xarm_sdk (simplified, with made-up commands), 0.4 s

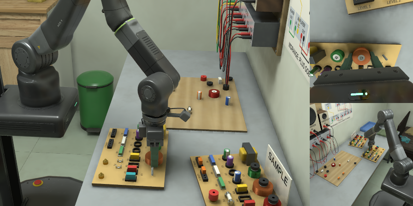R 499 -310 27, 0 0 -100, 11 -99 0, 53. Base. Camera 565 -1333 735, -6 89 -46, 100 7 1
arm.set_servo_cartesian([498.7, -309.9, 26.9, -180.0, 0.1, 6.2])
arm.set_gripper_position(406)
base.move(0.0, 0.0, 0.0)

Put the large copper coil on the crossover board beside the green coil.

arm.set_servo_cartesian([498.5, -309.8, 24.9, -179.8, 0.2, 6.2])
arm.set_gripper_position(483)
base.move(-0.1, 0.0, 0.0)
